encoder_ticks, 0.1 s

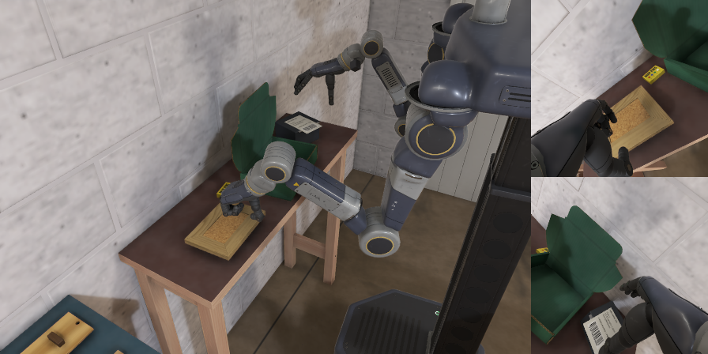R joints 49 28 -40 127 29 -93 2, 463 -224 202, 25 5 -97, 95 17 26, 96, tips 15 -12 123, 21 106 124, 4 106 125, -13 107 122, -28 104 102. L joints 7 17 12 110 10 -92 -20, 478 273 86, 0 0 -100, -100 7 0, 29, tips 16 -17 107, 16 -77 108, 6 -44 74, -10 -40 66, -21 -39 59. Torso joints 620. Base. Camera 78 944 767, 36 -73 -58, -91 -42 -4
2610,2367,1594,3495,2375,986,2075,96,15,-12,123,21,106,124,4,106,125,-13,107,122,-28,104,102,2123,2245,2185,3299,2165,998,1824,29,16,-17,107,16,-77,108,6,-44,74,-10,-40,66,-21,-39,59,620,0,0,2048

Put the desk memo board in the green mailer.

2610,2367,1595,3495,2375,986,2075,96,15,-12,123,21,106,124,4,106,125,-13,107,122,-28,104,102,2119,2213,2186,3277,2172,1060,1819,29,16,-16,107,16,-78,108,6,-44,74,-10,-40,66,-21,-39,59,620,0,0,2048
